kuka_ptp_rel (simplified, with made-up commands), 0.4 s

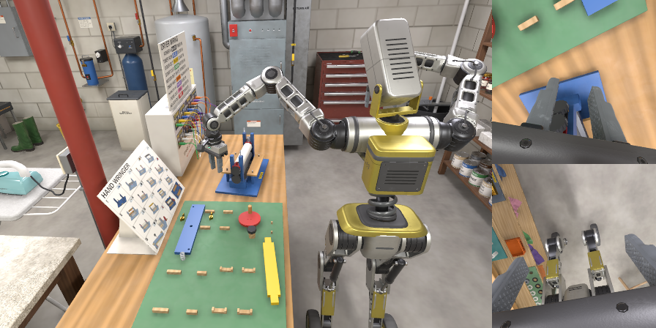R joints 123 27 -94 96 -60 98 -110, 395 -81 361, 0 0 -100, 0 -100 0, 110. L joints 127 32 98 96 58 61 23, 140 631 177, 0 0 -100, 64 77 0, 34. Torso joints 420. Base. Camera -942 391 833, 86 9 -50, 8 -100 -4

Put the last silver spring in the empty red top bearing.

L: PTP_REL {A1 -1.30, A2 14.40, A3 -2.74, A4 -5.77, A5 3.97, A6 -1.36, A7 4.77}
